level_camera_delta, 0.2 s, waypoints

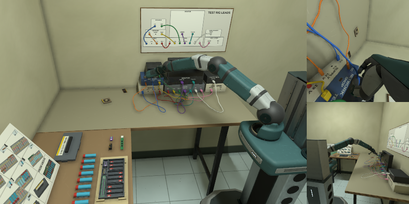R -1 658 1459, 3 61 79, -100 7 -2, 10, tips 18 29 107, 18 65 108, 6 44 74. Base. Camera 1633, 1 51 86, 100 -2 0

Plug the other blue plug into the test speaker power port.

R501501499500500500500t500500499i500500500m500500500 B500500500
